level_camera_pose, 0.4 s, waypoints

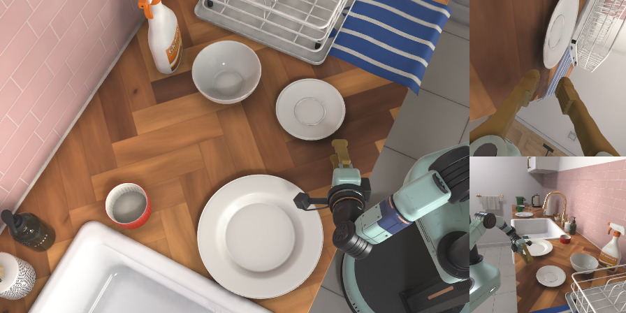R 163 1020 409, 2 45 89, 1 -89 45, 24. Camera 1992, -4 93 37, 100 5 0
R541755352502545589501411545024

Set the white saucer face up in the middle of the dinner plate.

R531759360493545589496411545024
